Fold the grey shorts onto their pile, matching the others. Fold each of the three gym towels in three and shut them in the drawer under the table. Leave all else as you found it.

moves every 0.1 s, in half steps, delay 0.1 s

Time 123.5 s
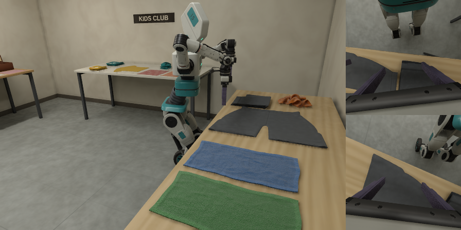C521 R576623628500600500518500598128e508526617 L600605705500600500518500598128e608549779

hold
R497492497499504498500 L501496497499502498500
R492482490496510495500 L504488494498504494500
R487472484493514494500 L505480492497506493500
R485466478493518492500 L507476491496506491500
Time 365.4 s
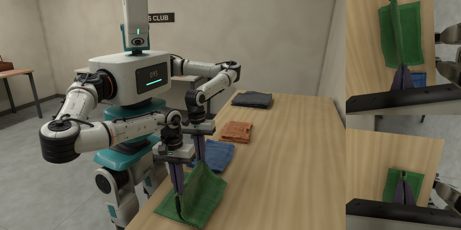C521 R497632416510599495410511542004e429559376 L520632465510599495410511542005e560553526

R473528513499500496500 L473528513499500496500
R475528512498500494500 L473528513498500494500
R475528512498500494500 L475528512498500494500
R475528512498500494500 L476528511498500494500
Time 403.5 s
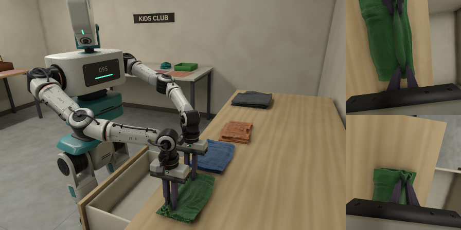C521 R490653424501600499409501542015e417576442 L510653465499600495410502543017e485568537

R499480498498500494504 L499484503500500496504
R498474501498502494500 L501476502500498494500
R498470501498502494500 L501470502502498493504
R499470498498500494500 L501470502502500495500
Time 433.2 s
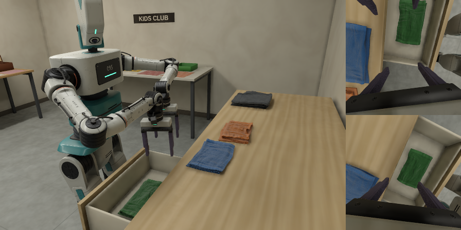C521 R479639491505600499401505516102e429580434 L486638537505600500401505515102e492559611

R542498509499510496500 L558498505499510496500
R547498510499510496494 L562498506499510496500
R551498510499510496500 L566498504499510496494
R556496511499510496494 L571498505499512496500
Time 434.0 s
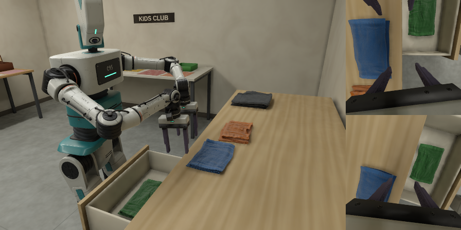C521 R499638495509600497405509530078e439579445 L513638539509600497405509530084e492557613

R554496511498510494500 L569498506499510496494
R549498509499510496494 L564498505499510496500
R544498509500510496500 L559498503499510496494
R540498508500508496494 L551498504499508496500
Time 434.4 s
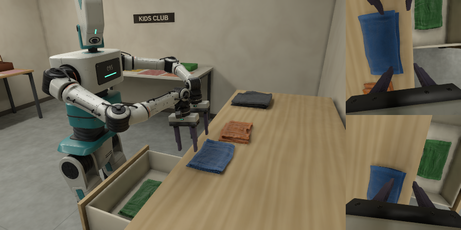C521 R512637497511599495408512538066e446576455 L530637540511599495408512538066e492557610

R533498507499506496500 L542498503500506496494
R520498503499504498494 L524500501
R507500502 L509500501499502498494
R500500500500500500496
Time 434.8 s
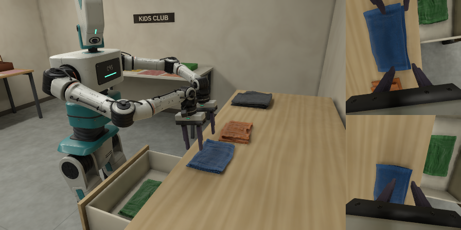C521 R518637498512599494410513542054e448574459 L537637540512599494410513542054e492558609

L500500500500500500496
hold
hold
R502510499 L502510499
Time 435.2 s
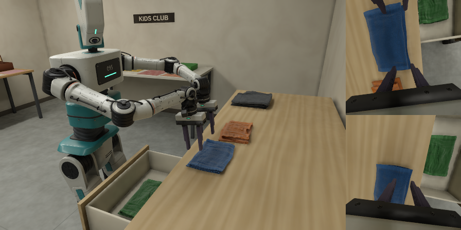C521 R517637498512599494410513542050e448574459 L537637540512599494410514542050e492558609

R506520498 L506520498
R507530495 L507528497
R507534495501500497500 L510532498
R505536496 L509534496499500498500
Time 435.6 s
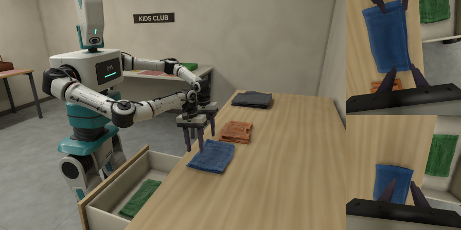C521 R519641498512599494410514542050e447577460 L539641540512599494410513542050e492560606

R507534495 L509534496
R507530497 L510530498
R506524498 L508524499
R501514497 L502514499
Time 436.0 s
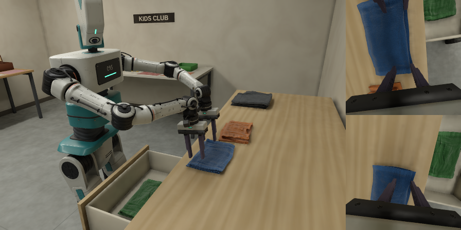C521 R520648497513599494410514542050e447579462 L541648539513599494410514542050e492564604

hold
hold
hold
R500504500 L500504500
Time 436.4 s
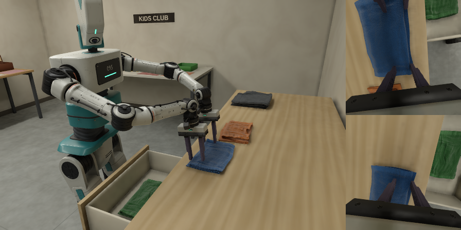C521 R520650497513599494410514542050e447579462 L541649539513599494410514542050e492564604

R498508501 L500510500
R497510503498500501500 L500512500
R499510503 L500510500
R498506501 L498506501
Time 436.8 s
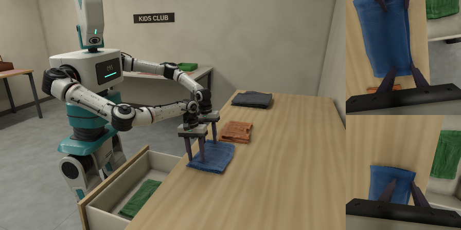C521 R520651497513599494410514542050e447580462 L541651539513599494410514542050e492565604

hold
hold
hold
R500502500 L500502500
R500504500 L500504500
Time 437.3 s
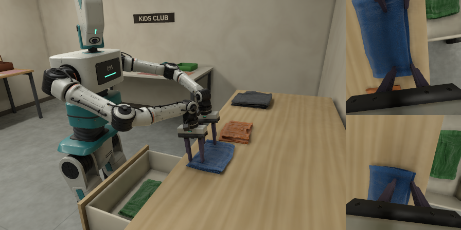C521 R519652497513599494410514542050e447580463 L541652539513599494410514542050e492565604

R500504500 L500506500
R500506500 L500508500
R500506500 L500508500
R500506500 L500508500
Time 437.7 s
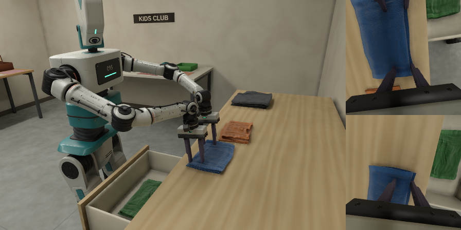C521 R520653497513599494410514542050e447581463 L541653539513599494410514542050e491566603

L500510500
R500506500
hold
hold
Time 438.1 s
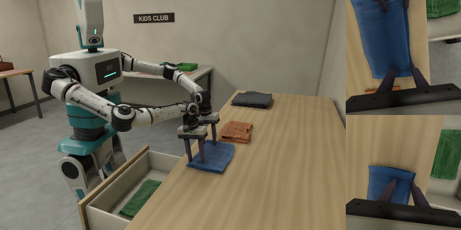C521 R519653497513599494410515542050e446581463 L541653539513599494410514542050e491566603

R500506500
hold
hold
hold
L500510500
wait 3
R500506500501500502497 L500508500500500500497
hold
hold
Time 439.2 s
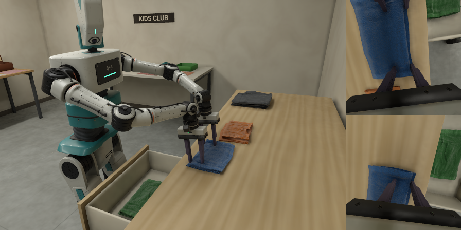C521 R520653497512599494410514542050e447581463 L541653539513599494410514542050e491566603

R500508500 L500510500
L500510500500500500497
R502506499500500500497
L502508499500500500497
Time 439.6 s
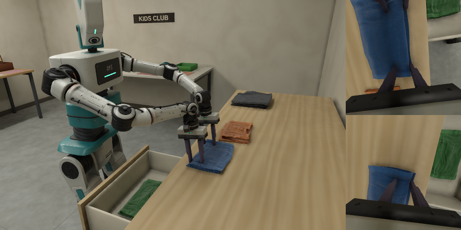C521 R519653497512599494410514542044e447581464 L541653539513599494411514542045e491566603

R502506499500500500497
L500510500500500500497
R499508498500500500497
L500508500500500500497
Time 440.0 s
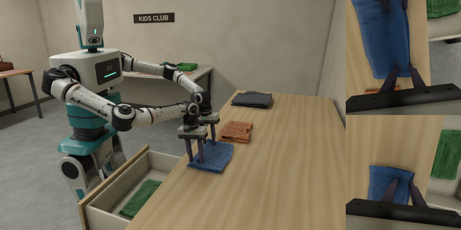C521 R520653497512599494410514542038e447581464 L541653539513599494411514542040e491566603

R501508497500502500497 L500510500
L500510500501500502497
R499508498500500500497
L498510501500500500497
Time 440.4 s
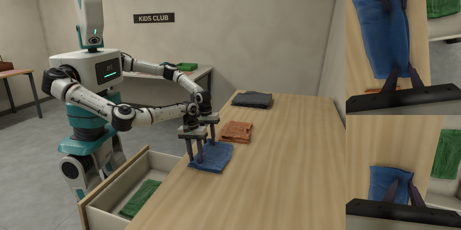C521 R520653497513599493411514542033e447581464 L541653539513599494411514542035e491566603

R499508498500500500497
L499510503501500502497
R499508498501500502497
L499510503501500502497
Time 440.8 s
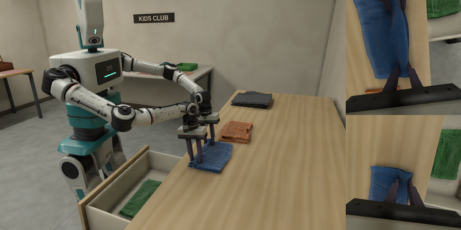C521 R519654497513599494410514542029e446581463 L541654539513599494411514542030e491566603

R501508497501500502497
L498508501500498500497
R499508498500500500497 L498510501
L499510503501500502497
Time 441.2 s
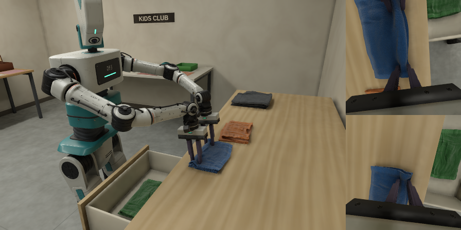C521 R520653497513599494410514542025e446581463 L541654539513599493410515542026e491566603

R499508498500500500497
L499510503503500501497
R499508498501500502497
L499512503501500502497
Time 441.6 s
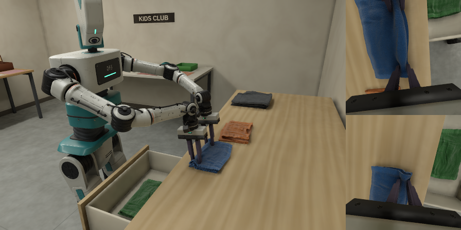C521 R520653497513599494410515542022e446581463 L541653539514599494410515542023e491566603

R500510500501500502497
R500508500 L497512503501500502497
R497508499499502503497
L497510503503500503497
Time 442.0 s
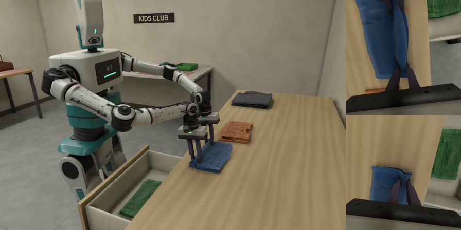C521 R520653497513599494411514542021e447581463 L541653539514599493411515542021e491566603

R499508498500500500497
L499512503501500502497
R497510499501500502497
L497512503501500502497
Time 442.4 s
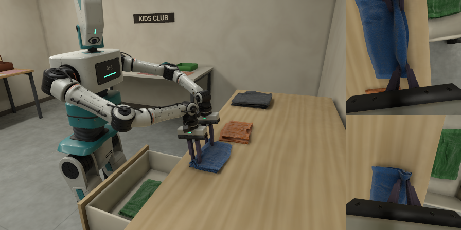C521 R520653497514599494411515542020e446581463 L541653539514599493411515542020e491566603

hold
hold
R497508499
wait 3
R500510500500500500500
L497512503503500501500
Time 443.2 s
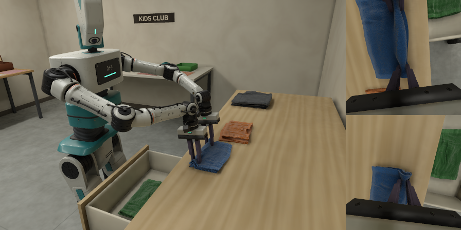C521 R520653497514599493411515542020e446581463 L541653539514599493411515542019e491566603

R497508499500500500500 L497512503502500499500
R497508499500500500500 L499512503500500500500
hold
R500510500500500500497 L497512503500500500497
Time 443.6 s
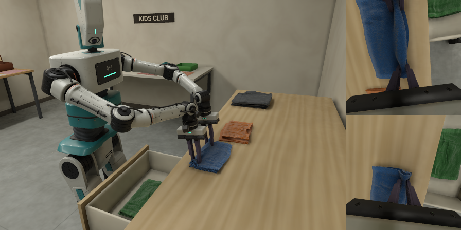C521 R520653497515599493411516542019e446581462 L541653539515599493411517542019e491566604

R500510500499500498500
hold
R499508498 L499514503500500500500
R499508498498500501500
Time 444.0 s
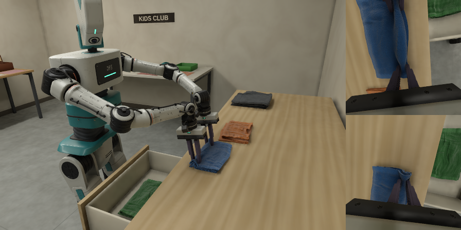C521 R520653497516598493411518542019e446582462 L541653539517598492411519542019e491566605

R500508500497500499500 L497512503
L497512503502500499500
hold
R499510498499500498500 L499512503500500500500
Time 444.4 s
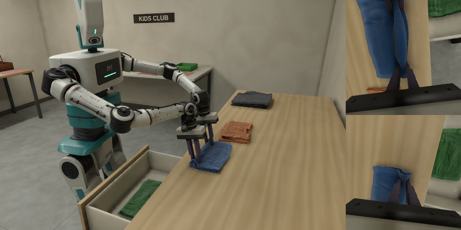C521 R520653497517598491411519542019e446582462 L541653539518598492411520542019e491566606

hold
R499508498 L499512503500500500500
R500508500500500500500
L498512505500500500497
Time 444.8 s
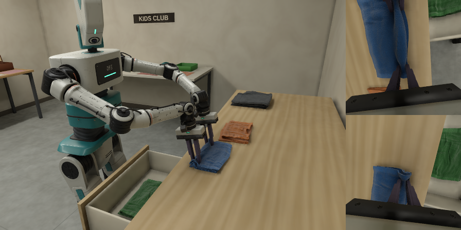C521 R520653497519598491411521541019e445582461 L541653539519598491412521542019e491566606

R499510498499500498497
L499512503502500499500
hold
hold
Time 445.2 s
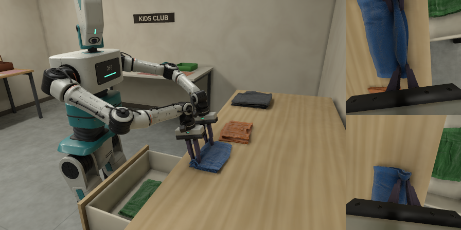C521 R520653497520597491412522541019e445583461 L541653539520597491412522542018e491566607

L499512503501500502500
hold
hold
R500510500501502502494 L499512503501500502494
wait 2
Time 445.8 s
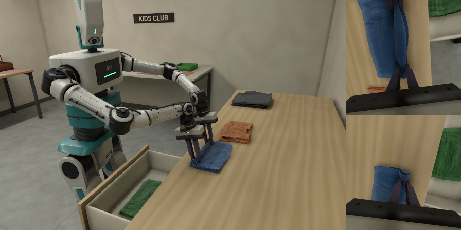C521 R520653497520598491412522542017e445583461 L541653539520597490412522541018e491566607

R499510498500500500500
R499510498500500500494
hold
hold
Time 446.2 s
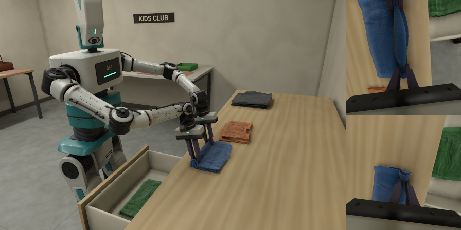C521 R520653497521597491412523542015e445583461 L541653539520597490412522541018e491566607

hold
R499510498501500502494
L499512503503500501494
hold
hold
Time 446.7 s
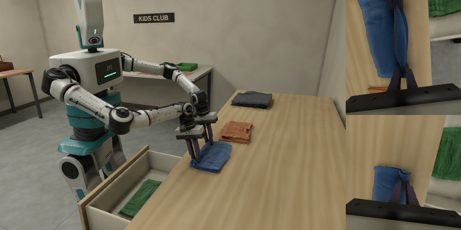C521 R520653497521597491412522542015e445583460 L541653539520597491412522542015e491566607

R499500498499500503500 L498500505501500502500
R499488498 L496488506501500502495
R499474498501500502504 L497476503501500502504
R499464498501500502500 L496464501
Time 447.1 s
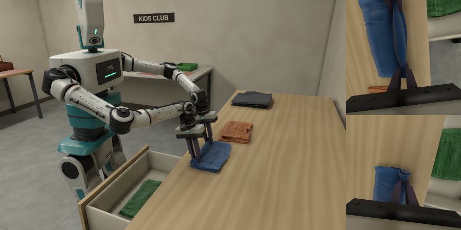C521 R520650497519598491412521542014e445582460 L540651539519598491412522542014e491565609

R499460498 L496460501501500502500
R500464500 L499462503
R502468499 L498466501501500502500
R500474500499500503500 L497474503
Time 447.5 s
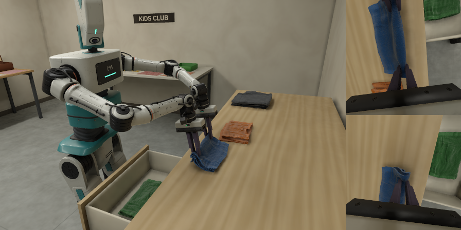C521 R520642497519598491411521541014e446578459 L540643540518598491411520542014e492561610

R500484500 L499484503
hold
hold
L500502500
hold
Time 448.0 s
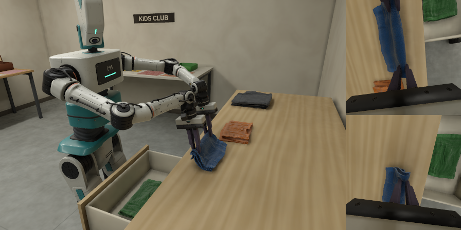C521 R520640497518598491411520541014e447577459 L539640540518598491411520542014e492560611

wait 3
R497484499502502499500 L499484498
R494468500501502497500 L497468497502500499500
R493460498 L494458496
R490460497 L492458495
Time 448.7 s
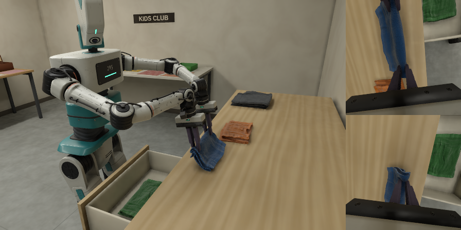C521 R519636497519598491412521542013e447576457 L539636539519598492412520542014e492557611

R489460494 L489458494
R486460492 L486458492
R484462491 L482464492
R479468491 L481470490
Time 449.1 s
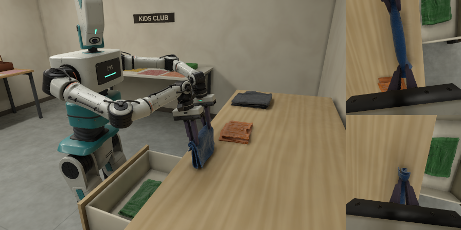C521 R516627496519598491412521542013e446573454 L536627538519598492412521542014e492553612

R479478489 L479478489
R475488486 L473486487
R466494483 L466492483
R456496481501500502500 L457496478
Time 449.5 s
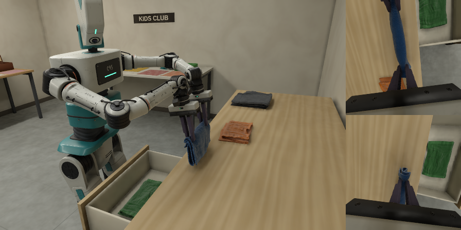C521 R511623493519598491412521542013e444573448 L531623536519598492412520542014e492552611

R445498474e472504455 L447498473501500502500
R437498471 L437498471
R431498465501500504500 L429498465501500504500
R425498462e455488440 L423498463
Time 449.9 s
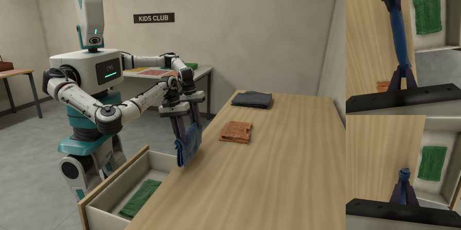C521 R501622488519598491412521542013e438574441 L521622531518598492411520542014e493551609

R422500459501500504500e450482438 L422498459501500504500
R424498459e446490444 L424498459
R430500458500500504500 L430498458
R438500457500500504500 L438500457501500502500
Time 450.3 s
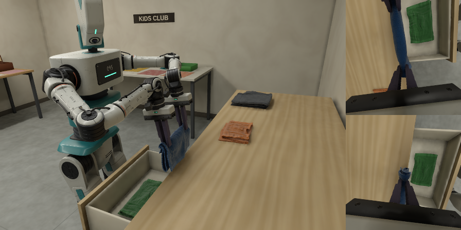C521 R482622479518598493411519542013e424572425 L502622521517598493411518542014e493551600

R449502458 L451502457
R458504458 L460504458
R467512459 L467512459
R471520460 L469520458
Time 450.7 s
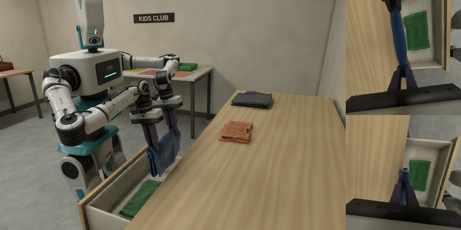C521 R472622471516598492411518542013e415572419 L492622513516599494411517542014e493552592

R474526461 L472526461
R478530466 L479530467
R485534478 L487534477
R491534488 L493534488
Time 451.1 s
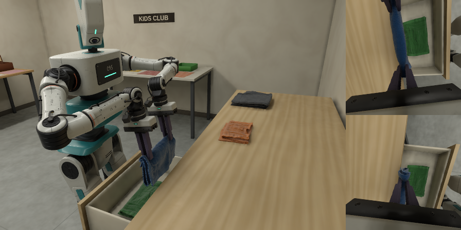C521 R466628462516598493411518542013e402572414 L486628504516599494411517542014e491556581

R497534493 L495534493
R499534496 L499536496
R499536496 L499536498
R500540496 L499538498
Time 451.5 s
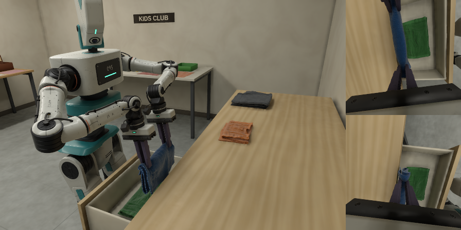C521 R465636461516598492411518542013e400574414 L485636503516599493411517542014e490560580

R501540497499500498500 L499540498497500499500
R502540499 L503540497
R501540497499500498500 L504540499499500498500
R501542497499500498500 L503540497
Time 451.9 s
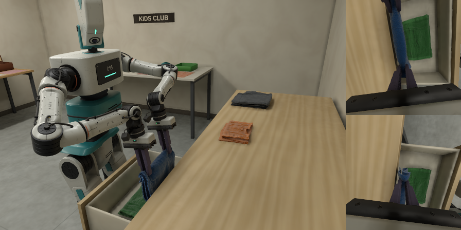C521 R465645460517598492411518542013e399578415 L486645502516598492411518542014e489565579

R503540497 L501542497499500498500
R504540499499500498500 L504540499
R506538498 L504540499
R504538499499500498500 L506538498499500498500
